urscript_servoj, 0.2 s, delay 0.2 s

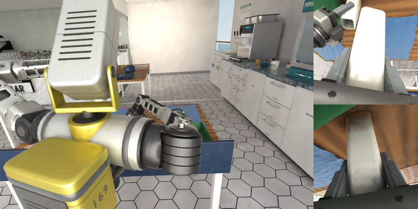R joints 70 -9 -70 52 81 -69 -40, 494 185 895, -4 54 -84, -100 -7 0, 46. L joints -10 116 35 130 101 -66 47, 401 259 1114, 54 -7 -84, 14 99 0, 46. Torso joints 390. Base. Camera -251 -286 1377, 87 32 -38, 33 -94 -6
servoj([1.2303, -0.1556, -1.2204, 0.9102, 1.4198, -1.2094, -0.7055]) # right
rq_move(148) # right
servoj([-0.1815, 2.0276, 0.6045, 2.2643, 1.7542, -1.1515, 0.8266]) # left
rq_move(148) # left
set_torso([0.390])
set_base([0.000, 0.000, 0.0000])

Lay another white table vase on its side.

servoj([1.2447, -0.1483, -1.2121, 0.9299, 1.4230, -1.2262, -0.6891]) # right
rq_move(167) # right
servoj([-0.1795, 2.0272, 0.6052, 2.2654, 1.7546, -1.1527, 0.8273]) # left
rq_move(167) # left
